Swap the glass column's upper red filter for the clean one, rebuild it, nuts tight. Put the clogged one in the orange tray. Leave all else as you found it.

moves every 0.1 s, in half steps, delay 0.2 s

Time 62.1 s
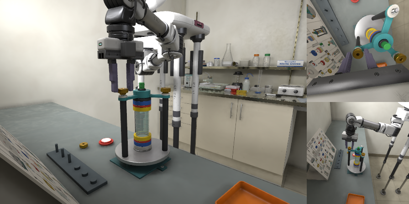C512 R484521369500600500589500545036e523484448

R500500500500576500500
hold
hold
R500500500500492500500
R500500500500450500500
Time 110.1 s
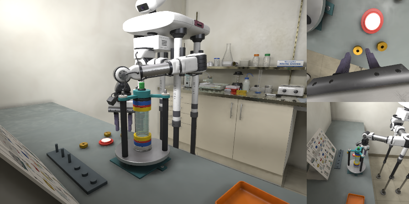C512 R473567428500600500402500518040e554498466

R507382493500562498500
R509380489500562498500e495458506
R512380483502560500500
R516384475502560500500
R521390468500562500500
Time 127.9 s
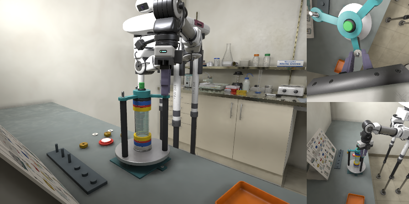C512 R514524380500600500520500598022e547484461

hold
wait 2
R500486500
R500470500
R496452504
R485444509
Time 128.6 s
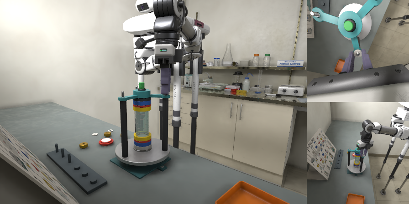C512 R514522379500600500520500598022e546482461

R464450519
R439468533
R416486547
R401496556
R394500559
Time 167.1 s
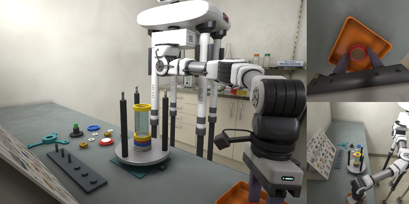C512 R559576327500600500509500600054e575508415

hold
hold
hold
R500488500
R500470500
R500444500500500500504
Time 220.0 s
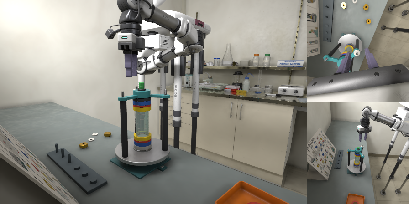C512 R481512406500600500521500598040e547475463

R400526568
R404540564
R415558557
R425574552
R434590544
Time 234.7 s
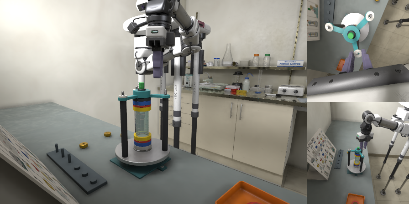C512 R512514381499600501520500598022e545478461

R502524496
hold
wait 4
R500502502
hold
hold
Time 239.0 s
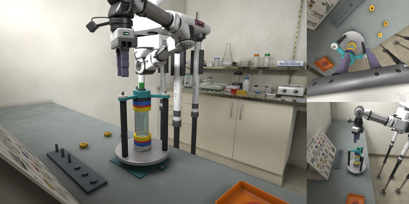C512 R475512392500600500452500588046e535471456

R401530534500452500500
R413552529502452500500
R424574525500452500500
R436594519500450502500
R450606516500450502500
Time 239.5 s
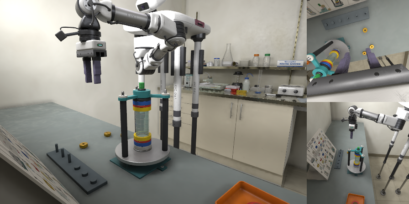C512 R450522400501600500420501560046e524471451

R463614511500452502500
R473620508500452500500
R482620504500452500500e490552481
R488616503500452500500e491554483
R492600501500452502500
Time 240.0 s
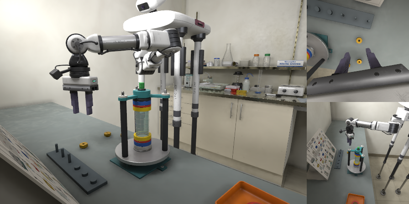C512 R441552403501600500402501520046e519482445

R496578500500452502500
R498550500500462500500
R500522500500480500500
hold
hold
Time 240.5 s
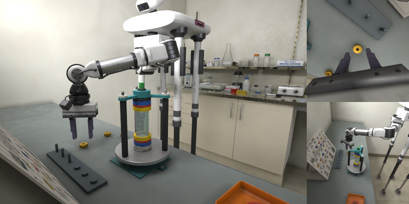C512 R440570403500600500401500486046e518490443

hold
R500516498
R500532498
R500536498
R500528498
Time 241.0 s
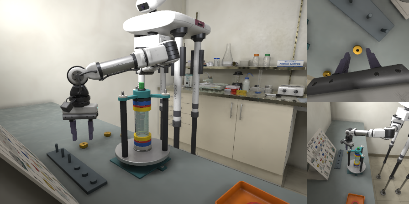C512 R440573403500600500401500486046e518491443

R500516500
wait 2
R500498500500500500473
hold
R500500500
hold
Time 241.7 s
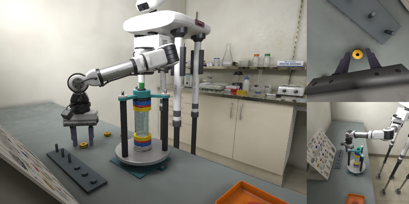C512 R440577403500600500401500486046e517493442

hold
hold
hold
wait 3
R500478500500488500500
R502450500500472500500
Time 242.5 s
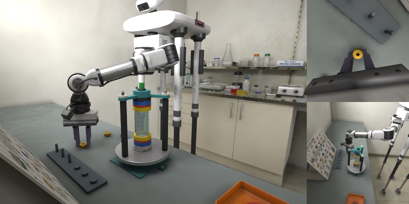C512 R440577403500600500401500486027e517493442

R504418500500460500500
R506396501500456500500
R508380501500452500500
R512376501500452500500
R520376500502452500500e516446523
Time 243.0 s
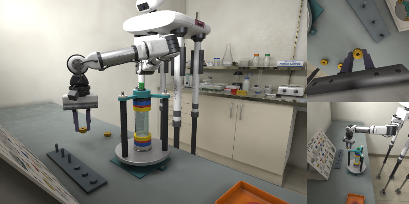C512 R441555403500600499412499453027e519481445

R528376498502452500500e521472518
R538382497502452500500e529492515
R548390498500452498500e528480521
R563404495500450498500
R573418496500450500500
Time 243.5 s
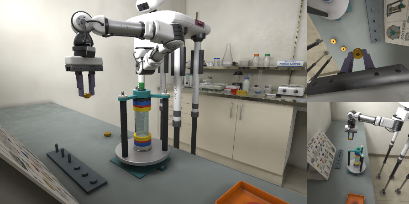C512 R449524402500600500440499420027e525472451

R587442495502452500500e550490530
R597462492502452500500e558506531
R609484491502452500500e563504540
R613494492500452500500e562496548
R603508495500452498500e556500545
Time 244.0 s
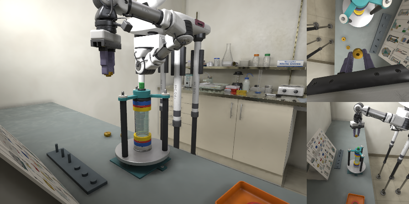C512 R472510401499600500480500402027e538468460

R583522495500454498500
R551534496500462498500
R522536498500470500500
R504524500500484500500
R500510500
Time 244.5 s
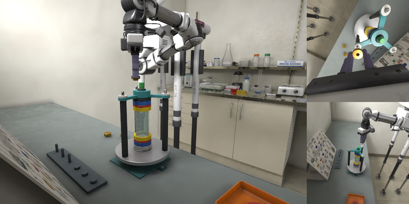C512 R490516400500600500517500401027e548469468

hold
hold
R498500500500498500500
R498504500500486500500
R500508500500476500500
R500510500500482500500
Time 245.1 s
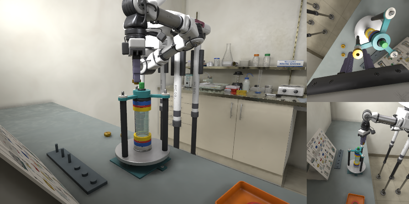C512 R490517400500600500521500402027e548469468

R500510500
R500512500
R500512500
hold
hold
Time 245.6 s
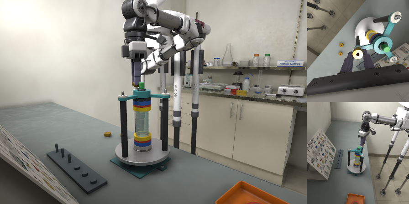C512 R490520400500600500531500405027e549469468

R500502500500550500500
R500502500500600500500
R500502500500624500500
R500502500500624500500
R500502500498626500500
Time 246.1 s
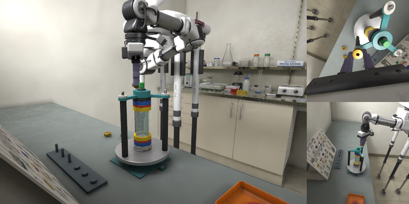C512 R490520400500600500487500401026e550473467

R500502500498626500500
R500502500498626500500
R500502500498626500500
R500502500498626500500e500506498
R500502500498626500500
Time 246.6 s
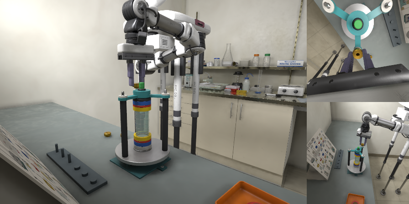C512 R490520400500600500405500468026e550480465

R500502500498626500500e502510498
R500502500500626500500e500494502
R500502500500626500500
R500502500498626500500
R498502500498626500500e500494502
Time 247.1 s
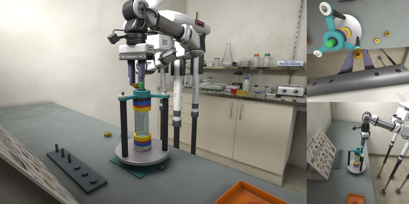C512 R490520400500600500430500572026e550480465

R498502500498626500500
R500502500498624500500
R500502500498624500500e502498502
R500502500498626500500
R500502500498626500500e500506498
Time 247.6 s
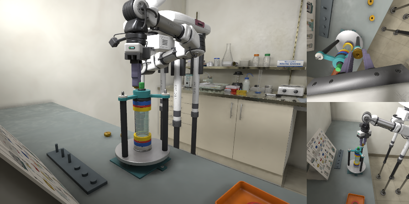C512 R490520400500600500544500590026e550481464

R498502500498626500500e502500502
R498502500498624500500e502492504
R500502500498624500500
R500502500498618500500
R500502500498576500500
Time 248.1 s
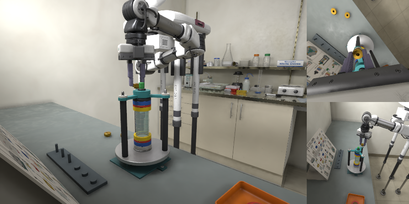C512 R490521400500600500599500511026e550480464

R500502500500530500500
hold
hold
R500502500500498500510
R500502500500490500500
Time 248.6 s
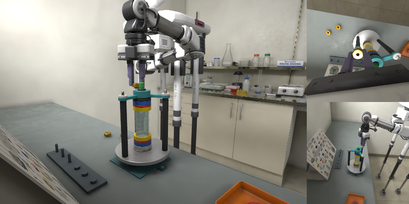C512 R490521400500600500594500466026e550483464

R500502500500450500500
R500502500500404500500
R500502500500380500500
R500500500500376500500
R500500502500376502500e497470510
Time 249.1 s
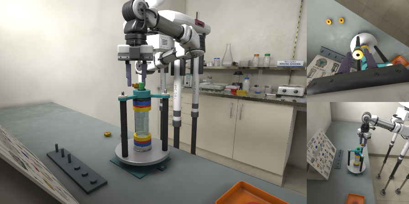C512 R490521400500600500598500522036e550480465

R500500500500376502500
R500500500502376502500
R500498500502378500500
R500500500500378500500e495476508
R500500500500376500500e498492502
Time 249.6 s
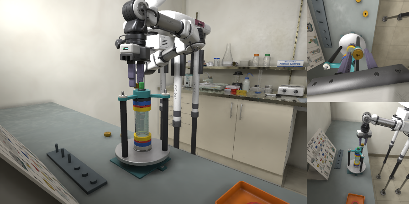C512 R490521400500600500525500597036e549472467

R500500500500376500500
R500500500500376500500e500502498
R500500500500376500500
R498500500500376502500e502506498
R500498500500376502500e502504500
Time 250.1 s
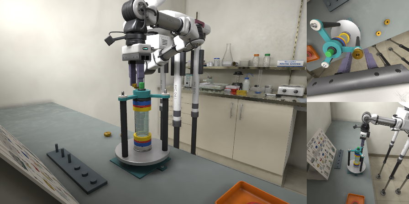C512 R490521400500600500417500556036e549470468

R500500500500378502500e502504500
R500500500502378500500e500504498
R500500500502376500500
R500502500500376500500e500500500
R500500500500376500500e500500500
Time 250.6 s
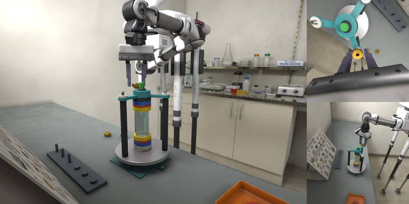C512 R490521400500600500408500462036e549470468

R500500500502376500500e500504498
R500500500502376500500e498502498
R500500500500376500500
R500500500500386500483
R500498500500426500500
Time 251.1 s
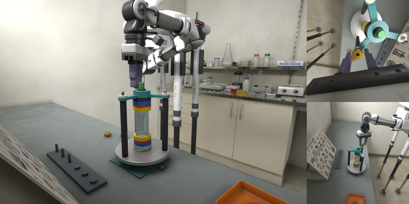C512 R490521400500600500493500400036e549470468

R500500500500470500500
hold
R500500500500508500500
R500502500500550500500
R500502500500596500500e509534489
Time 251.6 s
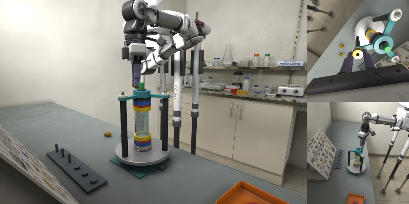C512 R490521400500600500525500403028e548467469

R500502500500620500500
R500502500500626500500
R500500500498626500500
R500500500498626500500
R500500498498624500500
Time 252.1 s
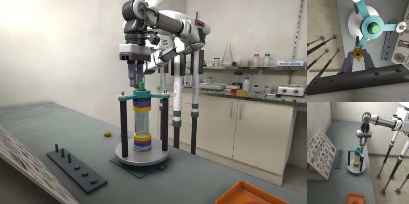C512 R490521400500600500432500426028e550475466

R500500498498624500500
R500500498498626500500
R500502498498626500500e500500500
R500502498498626500500
R500502498498624500500
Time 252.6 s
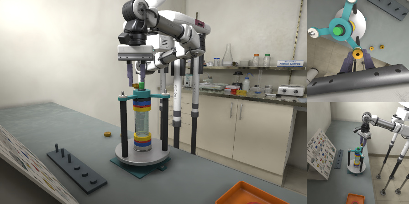C512 R490521400500600500404500529028e550480465

R498502498498624500500e500494502
R498502498498626500500
R498502498498626500500
R498502500498624500500e502498502
R498502500498624500500e500488504
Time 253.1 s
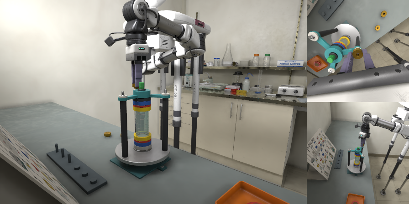C512 R490521400500600500484500599028e551481464

R498502500498626500500
R498502500498626500500e500500500
R498502500498626500500e502498502
R498502502498626500500
R498502502500626500500e500500500
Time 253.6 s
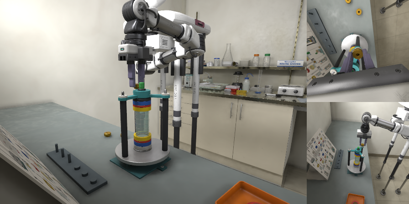C512 R490521400500600500582500558028e550480465

R498502502500624500500e502494504
R500502502500616500500
R500502502500576500500
hold
R500500502500506500500
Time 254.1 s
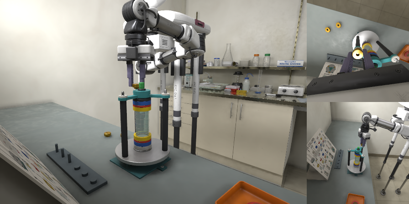C512 R490521400500600500593500464028e551481464

hold
hold
R500500502500498500510
R500500502500488500508
R500500502502448500500
R500500502502404500500
